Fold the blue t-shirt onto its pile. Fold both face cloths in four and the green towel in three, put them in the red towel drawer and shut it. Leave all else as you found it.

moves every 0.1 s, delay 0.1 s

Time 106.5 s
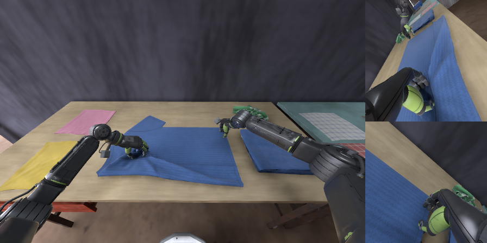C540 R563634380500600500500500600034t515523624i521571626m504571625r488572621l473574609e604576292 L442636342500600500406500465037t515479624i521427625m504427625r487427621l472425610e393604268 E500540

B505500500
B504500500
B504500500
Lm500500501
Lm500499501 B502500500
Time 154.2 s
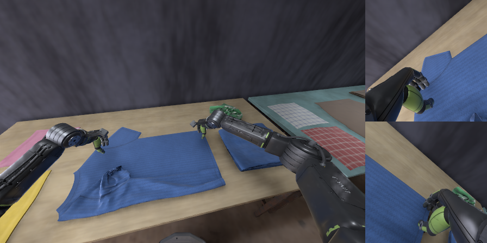C540 R529634380500600500479500598034t515523624i521571626m504571625r488572621l473574609e589579301 L402621350500600500521500402031t515476624i521430625m504430625r487430622l473428609e379594255 E500540

R500496504 L497501539
R501496504 L497501539500501501500
R501496504 L497502538
R500496505 L497502538
R500497506 L496504537
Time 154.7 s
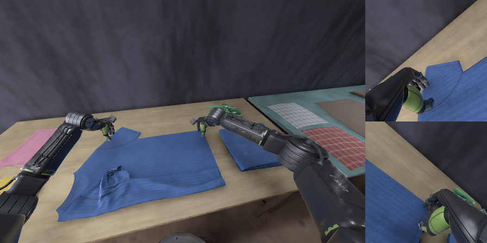C540 R529632382500600500479500598034t515523624i521571626m504571625r488572621l473574609e587578302 L400623369500600499520499402031t515476624i521430625m504430625r487430622l473428609e390595274 E500540

R499497506 L496506537
R499498507 L496508537
R499498508 L496509536
R499498508 L496510531
R499498507 L497510525
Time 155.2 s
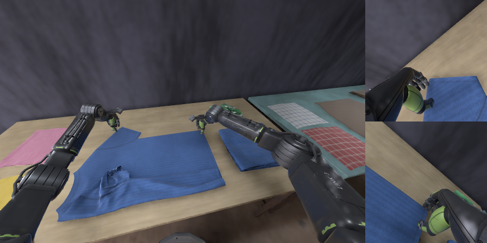C540 R528632386500600499479500598034t515523624i521571626m504571625r488572621l473574609e583577304 L397627389500600499521499402031t515476624i521430625m504430625r487430622l473428609e403590290 E500540

R500498505 L497508518
R499498504 L498505512
L499502505
hold
hold
